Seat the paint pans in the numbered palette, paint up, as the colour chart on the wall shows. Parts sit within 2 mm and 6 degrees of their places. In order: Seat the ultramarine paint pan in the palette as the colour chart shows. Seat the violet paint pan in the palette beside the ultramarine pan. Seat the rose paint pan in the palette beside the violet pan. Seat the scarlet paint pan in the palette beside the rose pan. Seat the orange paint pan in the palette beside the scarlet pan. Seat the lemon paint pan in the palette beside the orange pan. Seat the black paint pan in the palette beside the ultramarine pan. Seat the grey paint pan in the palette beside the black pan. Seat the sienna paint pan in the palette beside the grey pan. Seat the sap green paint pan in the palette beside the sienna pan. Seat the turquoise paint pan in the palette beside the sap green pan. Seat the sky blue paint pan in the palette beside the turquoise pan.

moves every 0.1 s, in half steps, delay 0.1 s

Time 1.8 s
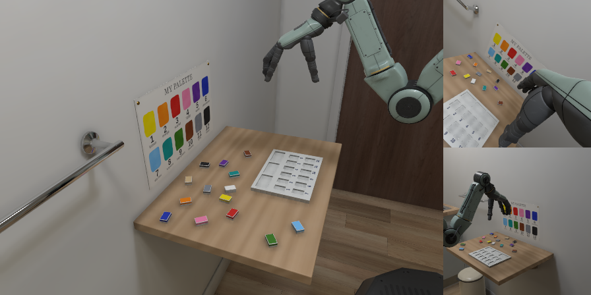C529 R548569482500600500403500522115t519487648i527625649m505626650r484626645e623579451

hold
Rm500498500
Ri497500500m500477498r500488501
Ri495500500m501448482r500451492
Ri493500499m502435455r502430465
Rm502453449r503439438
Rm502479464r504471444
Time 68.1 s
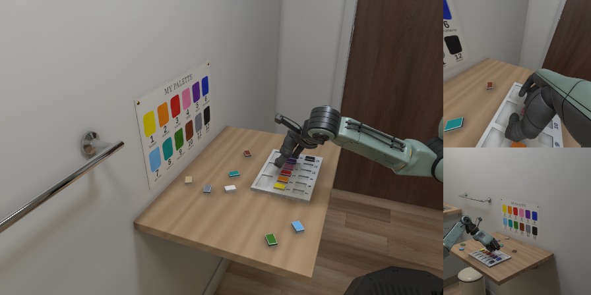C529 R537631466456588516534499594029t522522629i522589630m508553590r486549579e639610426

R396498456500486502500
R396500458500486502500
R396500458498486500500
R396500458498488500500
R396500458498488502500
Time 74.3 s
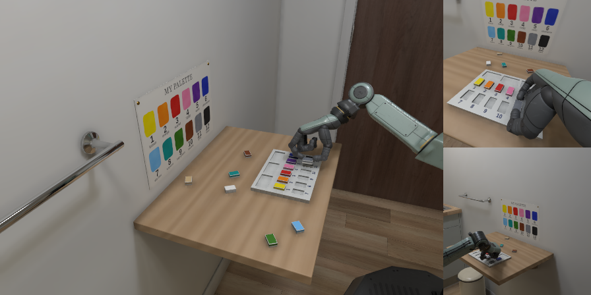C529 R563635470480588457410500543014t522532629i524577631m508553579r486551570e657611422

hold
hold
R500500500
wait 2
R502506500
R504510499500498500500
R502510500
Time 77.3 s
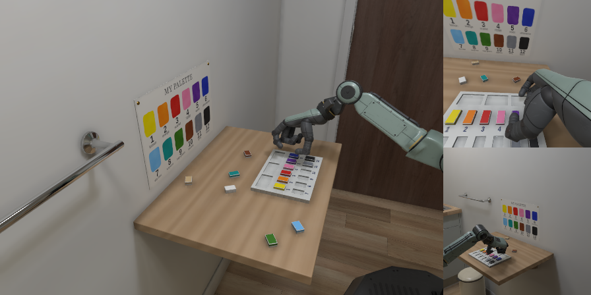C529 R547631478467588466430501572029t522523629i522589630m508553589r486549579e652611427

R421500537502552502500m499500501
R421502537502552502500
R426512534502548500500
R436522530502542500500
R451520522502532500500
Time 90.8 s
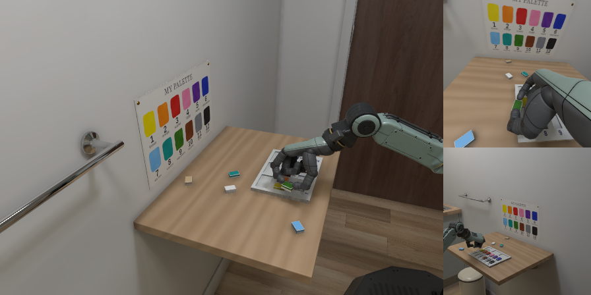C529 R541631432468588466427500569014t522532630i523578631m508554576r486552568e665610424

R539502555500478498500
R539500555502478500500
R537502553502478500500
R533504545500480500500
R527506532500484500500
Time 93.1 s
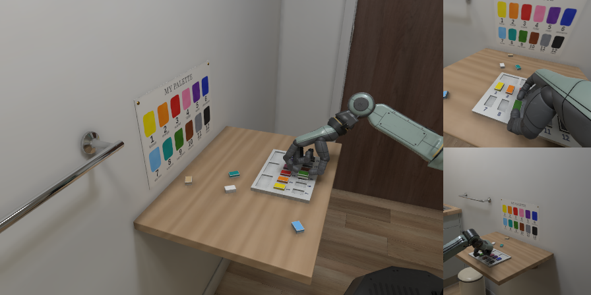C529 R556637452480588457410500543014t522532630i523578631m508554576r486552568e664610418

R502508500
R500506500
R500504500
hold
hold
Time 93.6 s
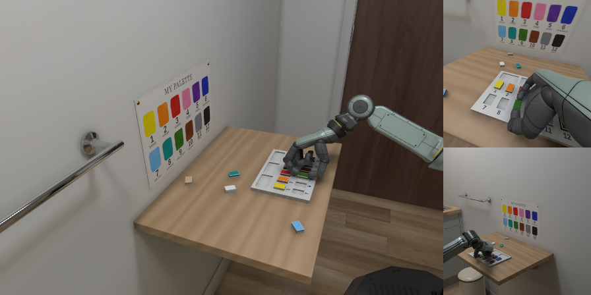C529 R556638453480588457410500543014t522532630i523578631m508554576r486552568e664610418

hold
R500502498t500503499i500496499
Rt501500500i500499500
Rt500499500i500501500
R500494500
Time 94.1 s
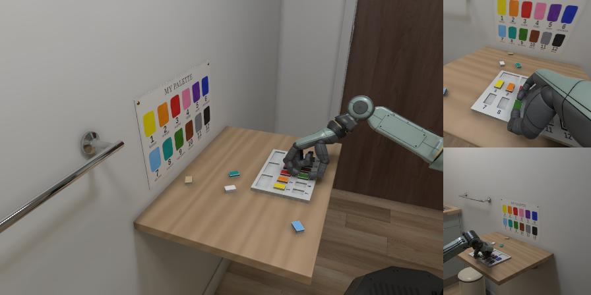C529 R556639452480588457410500543014t522532630i523578631m508554576r486552568e664610418

R500486500t500498500i500502500
R496476501t500496499i499505499m500499505r500498505
R486466502500506500500i499505499m500498509r500499506
R471462507500516500500t500499499m500498509r500499506
R447476510498530500500m500500507r500499506
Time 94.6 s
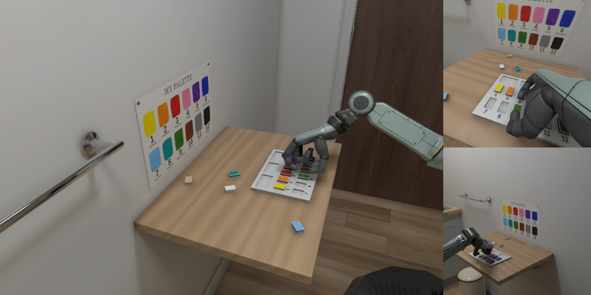C529 R555634452479588458411500545020t522529629i523582631m508553581r486550572e663610419

R427492511498540502500m500500505r500499505
R415500513498544502500r500499504
R411500514498548502500m500500502r500499503
R407500514499550504500
R407500515499552504500
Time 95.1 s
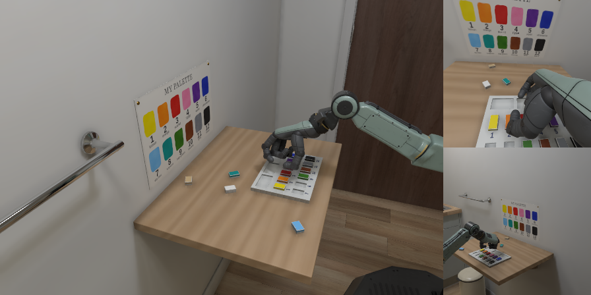C529 R534630456464587466433501574020t522529628i523584630m508552589r487549579e654611426

R407504515499552504500
R411514514501548504500
R421522512501542504500
R439520510501534504500
R460516506500524502500
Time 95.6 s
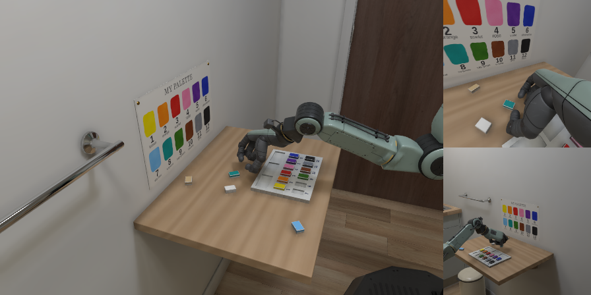C529 R509633461450585485472501596020t522529628i523584630m508552589r487548580e633609429

R478514503500512500500
R490512502500506500500
R498508500
R500506500
hold
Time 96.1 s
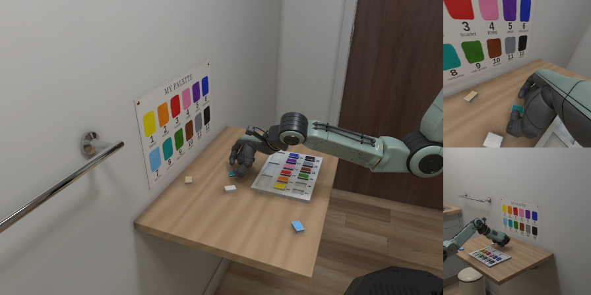C529 R503636462448585491484501599020t522529628i523584630m508552589r487548580e626607429

hold
R502508502500492500500t500501500i500499500
R502514502500486500500t500504500i500495500
R502514502500490500500t500505500
R500512502i500495500
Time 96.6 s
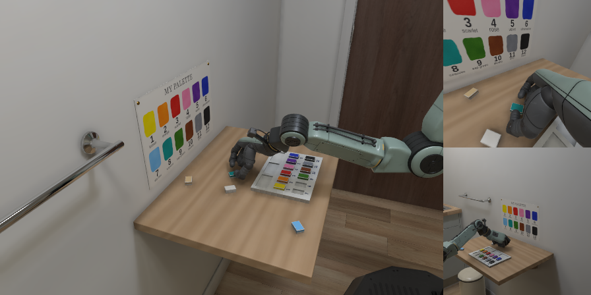C529 R503639462448585488479500598018t522530628i523582631m508552589r487548580e627607429

R500510500i501495500
R500506500t500501500i501495500
Rt500502500i501495500
Rt500503500i500495500
R500500500t500503500i500495500
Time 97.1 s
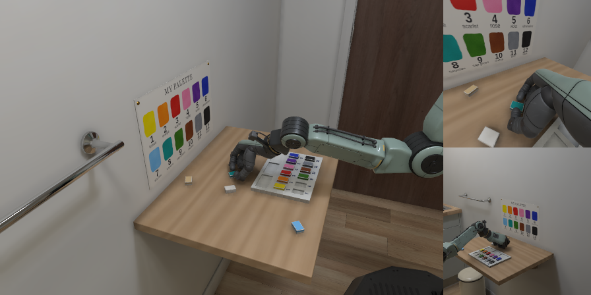C529 R503641462448585488477500597010t522534628i524575631m508552589r487548580e628607429

Rt500504500i500495500
Rt500499500i500499500
Rt500502499i500497498m500500499r500500499
Rt501504498i501495497m500500496r500500496
Rt501506498i501495497
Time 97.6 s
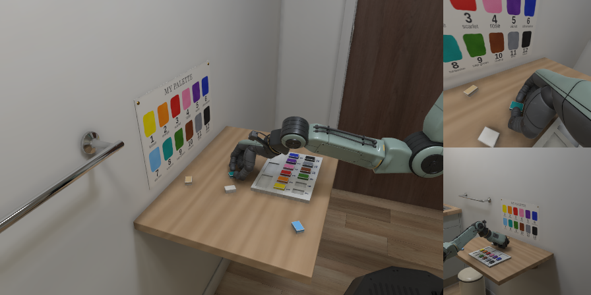C529 R503641462448585488477500597006t522536629i524571631m508552589r487548580e628607429

Rm500500496r500500496
R500494500t500507497i501493497m500500496r500500497
R504486497m500500496r500500497
R513478494500504500500m500500496r500500497
R529474489500512500500m500500496r500501497
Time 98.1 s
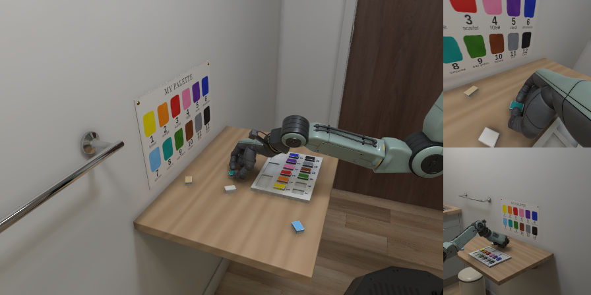C529 R503640462448585488477500597006t522536629i524571631m508552583r487548574e628608429

R552472480500520500500
R571474473500528500500m500500497r500501497
R588480466500536500500
R599484460500540498500m500501498r500501497
R603492460500542498500
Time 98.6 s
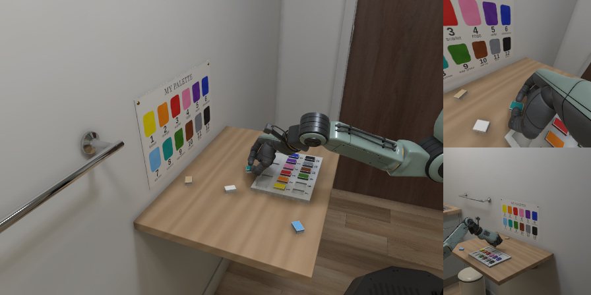C529 R520632456446584499499500600006t522536629i524571631m508552577r487550570e637610426

R601498460500542498500
R593502463500538498500t501507497m500501499r500502499
R582502469500532498500
R563504476500526498500
R544506483500518498500
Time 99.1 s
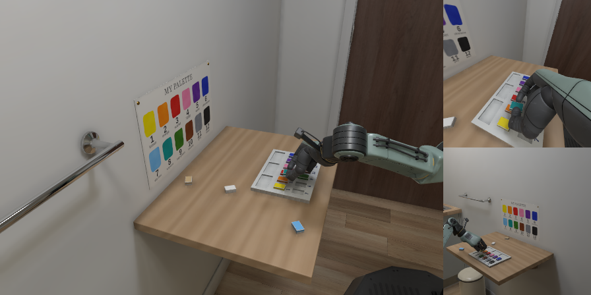C529 R546631447449584518535500594007t522536629i524571631m508554576r487552567e648611424

R525508490500510498500
R512510496500506498500
R504512499
R500512500
R500508500
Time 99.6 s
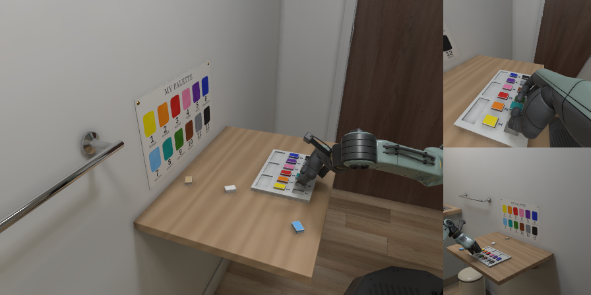C529 R553633445452585523544500590007t522536629i524571631m508554576r487552567e650611424

R500506500
hold
R500502500
hold
hold
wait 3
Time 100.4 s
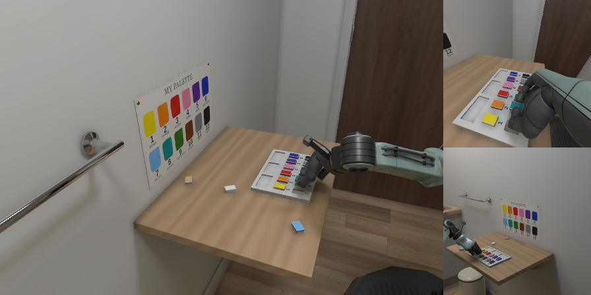C529 R553635445452585523544500590007t522536629i524571631m508554576r487552567e650611424

R502504500
R502510500
R500512500500498500500
R500510500
R500508500
R500508500
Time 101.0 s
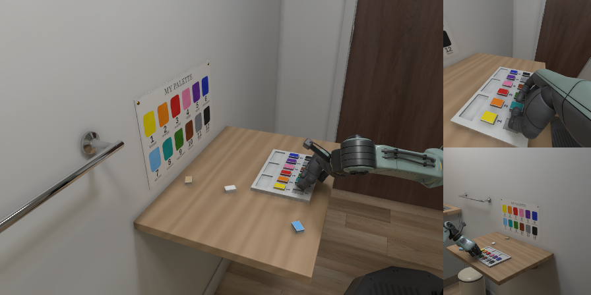C529 R553637445452585523543500590007t522536629i524571631m508554576r487552567e651611425

hold
R500502500
hold
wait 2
R500502500t501504498i501497498
Rt499500500i500499500
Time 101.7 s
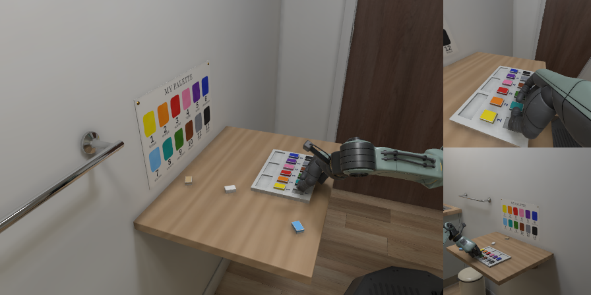C529 R553639445452585523543500590007t522536629i524571631m508554576r487552567e651611425

R500498500t500499500i500501500
R500494500
R500486500t500498500i500502500
R500478498t500497500i499505500m500499503r500499503
R496466485500494498500t500495500i499508499m500499507r500498506
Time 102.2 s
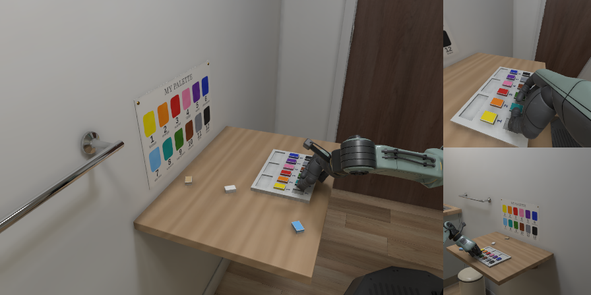C529 R553636445452585523543500590009t522535629i524572631m508554576r487552567e651611425

R491462469500484498500t500492500i499510499r500499506
R483474444497474496500t500491500i499511499m500500507r500499507
R475492421497464494500t499491503i499510500m500500507r500499506
R470500401499454494500t499495501m500499506r500498505
R467502392499448492500t500498499r500499503
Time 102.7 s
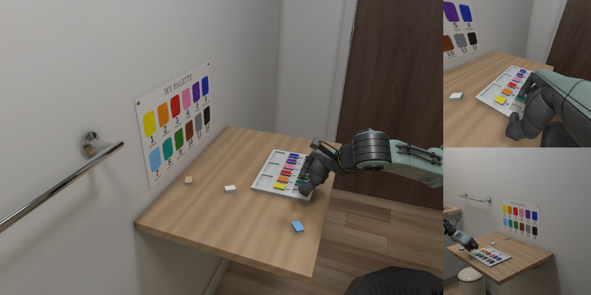C529 R549630432451586513525500597026t522524630i522586630m508553585r487550576e649611424

R468510396499450492500t501501498m500500502r500499502
R471520407499456494500
R479520428499466496500
R484516450497476496500
R491514471498486498500
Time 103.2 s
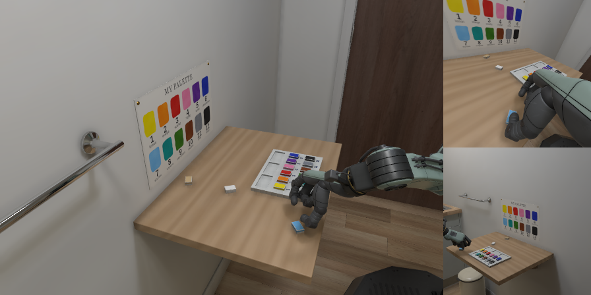C529 R542634404456590493482499598029t522523629i522589630m508553590r487548580e646611421

R496512486498492500500
R499510496
R500508500
hold
hold
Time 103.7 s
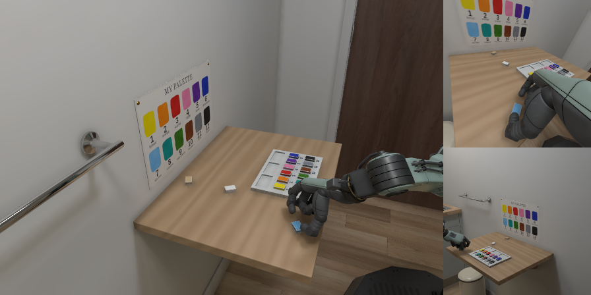C529 R541637401457590490477500597029t522523629i522589630m508553590r487548580e647611421

hold
R502506500500502500500t500502500i500496500
R502514498500504500500t500504500i500495500
R502516498i500495500
R500512500t500505500i500495500
R500508500i501495500
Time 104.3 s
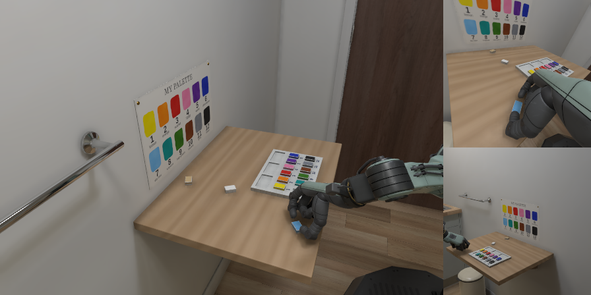C529 R541640401457590490478500598023t522527629i522584630m508553590r487548580e647611421

R500506500t500503500i501495500
Rt500503500i501495500
Rt500503500i500495500
Rt500503500i500495500
Rt500499499i500499499
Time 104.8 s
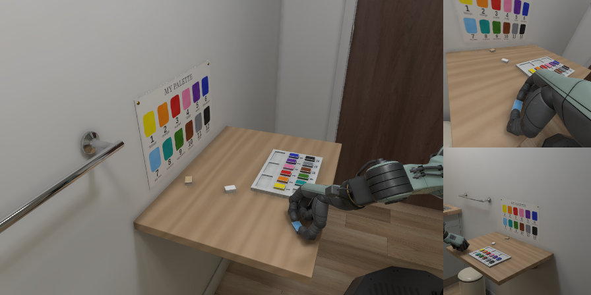C529 R541641401457590490478500598015t522531629i524577631m508553590r487548580e647611421

Rt500502498i500498498m500500499r500500499
R500502500t501504498i501496498m500499496r500500496
Rt501506498i501495498
Rm500500496r500500496
R500498500m500500496r500500497
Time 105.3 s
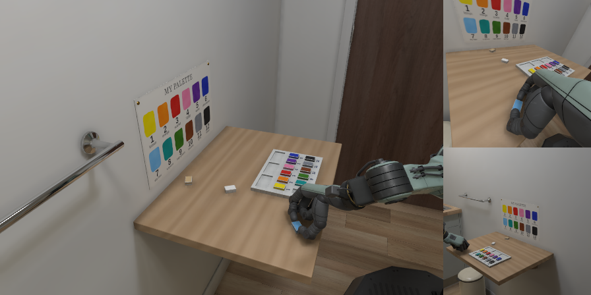C529 R541641401457590490478500598014t523532629i524578631m508552586r487548576e647611421

R500494500t499504498m500500496r500500497
R500486502m500500496r500500497
R497478509500494500500i501493497m500500496r500501497
R493472519500484500500
R489474536500472500500m500500496r500501497
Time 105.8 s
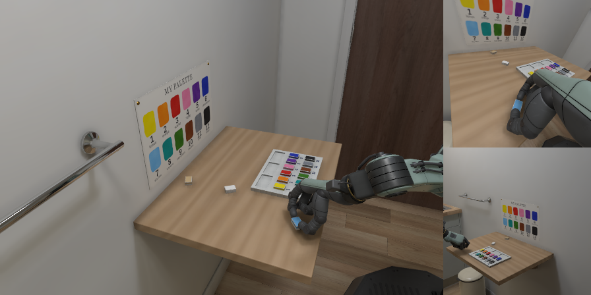C529 R540637402458590489475500597014t523532629i523578631m508552580r487549571e647611422

R490476552500464500500
R495480557500460500500
R500484555500458502500m500502499r500501498
R504490554500458502500
R508494551500462502500
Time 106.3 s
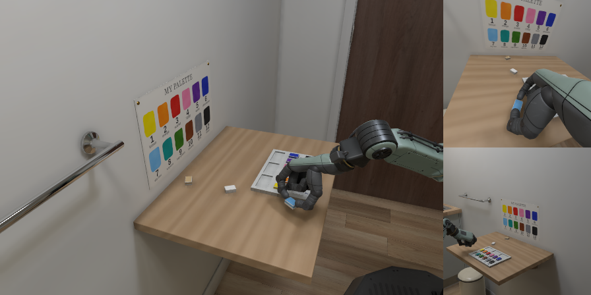C529 R539632414464590476445501584014t523532629i523578631m508553576r487550569e658611427

R512498551500464502500r500502499
R516500548500464502500
R520502548500464500500
R522500547500466500500
R521500541500470502500
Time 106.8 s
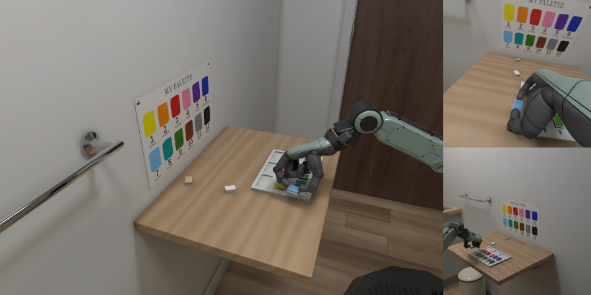C529 R543631427475590464419501559015t523532629i523578631m508554576r487552567e665610424

R519504533502476502500
R516508522502484500500
R508510511500492500500
R503512504
R500512502
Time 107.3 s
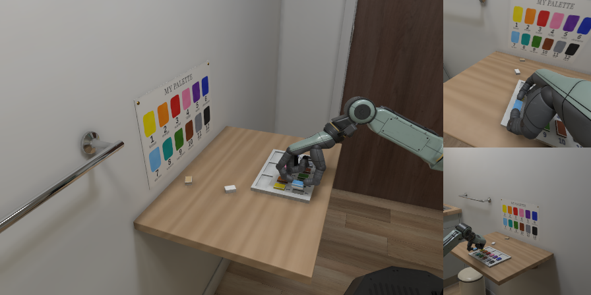C529 R548633435481590460409500542015t523532629i523578631m508554576r487552567e665610422

R500508500
R500506500
R500504500
R500502500
R500502500
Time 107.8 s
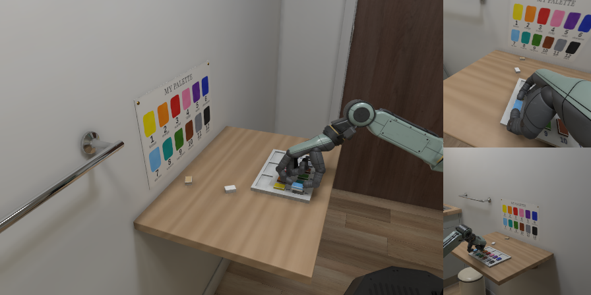C529 R548635435481590460409500542015t523532629i523578631m508554576r487552567e666610421

R500502500500498500500
hold
R500500500
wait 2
R502502500500498500500
R504506499500496500500
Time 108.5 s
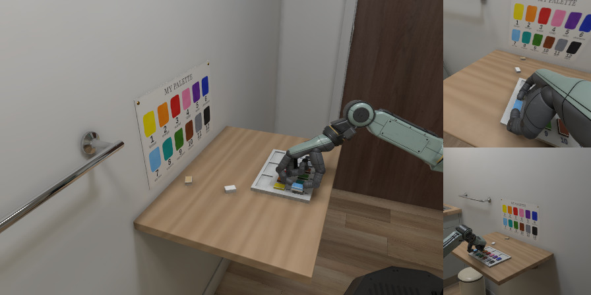C529 R548635435482590460409500541015t523532629i523578631m508554576r487552567e665610421

R504510501
R502510500
R500508500
R500508500
R500506500
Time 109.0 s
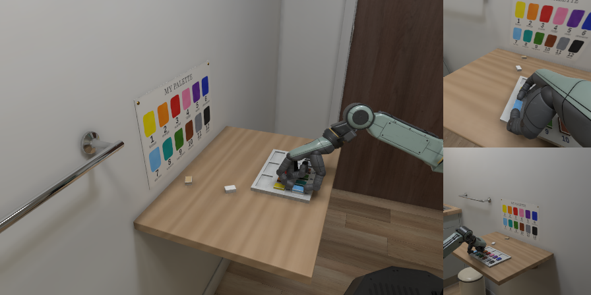C529 R549638435482590460408500539015t523532629i523578631m508554576r487552567e666610421

R500504500
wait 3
Rt499502499i500497499
R500502500t500501500i500499500
R500500500t500499500i500501500
R500494500
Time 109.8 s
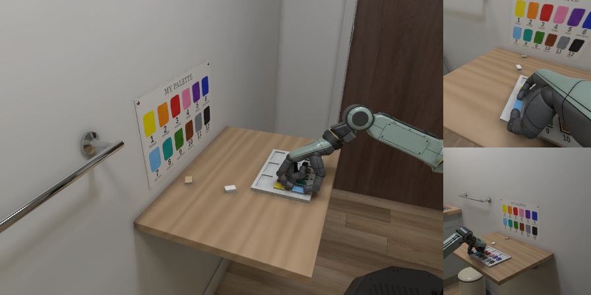C529 R549639435482590460408500539015t522532630i523578631m508554576r487552567e666610421

R500484500t500498500i500502500
R500478500t500497500i499504500m500499503r500499503
R503474508t500494500i499507500m500498508r500497507
R505470517t500491501i499509499m500498509r500497509
R511468531t498490506i498510504m500499508r500498508
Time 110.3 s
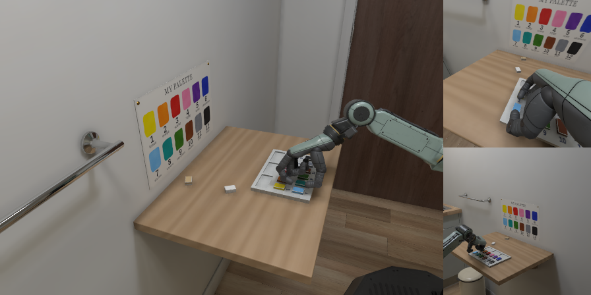C529 R549634436482590460408500540020t522529629i523582631m508553579r487551570e665610421

R515470544t497490511i498508508m500500506r500499506
R519472560t497490515i498511515
R523472569t499493512i499507514r500500502
R526472577t502490508i500511510
R529474581t502491503i500511504
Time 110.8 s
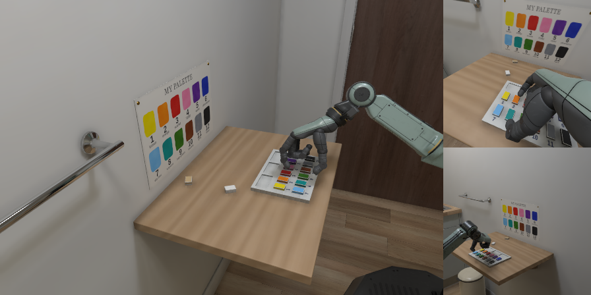C529 R553627447482590459408499540042t519514643i520597643m508552589r487548579e660611422

R529476584t502488501i500512501
R530478586t502488500i500511500
R530480586t501487500i500511500
R529482584t498488499i500510499
R526486579t497492499i500508499
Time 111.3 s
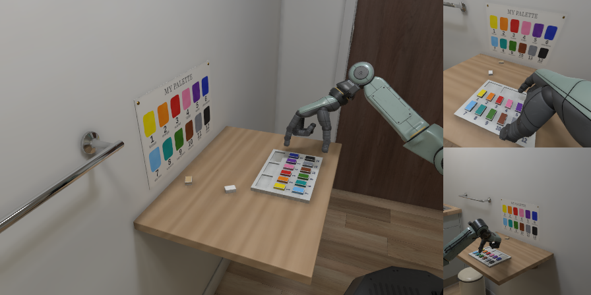C529 R562619472482590459408499540070t523495649i520617650m508552589r487549579e650611430

R525488571m500500501
R522490561
R518490550
R511494535
R507496521
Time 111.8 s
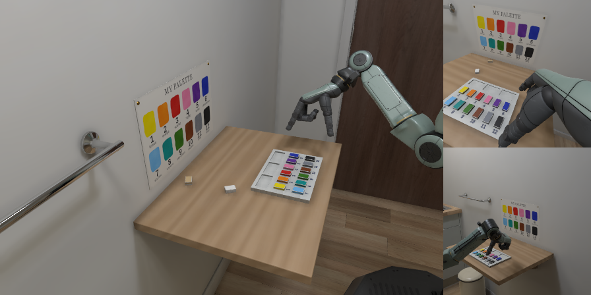C529 R568616490482590459408500539081t520487648i520623649m508552590r487549579e645609441

R504498510
R501500504
hold
hold
hold
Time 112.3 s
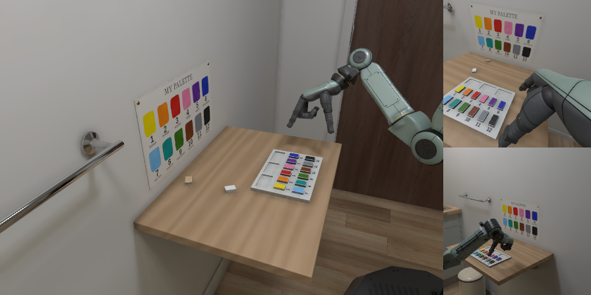C529 R569615494482590459408500539081t520487648i520623649m508552590r487549579e644609444

hold
hold
hold
hold
hold
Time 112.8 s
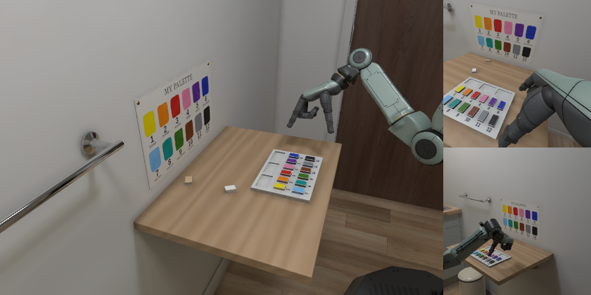C529 R569615494482590460408500539081t520487648i520623649m508552590r487549579e644609444

done
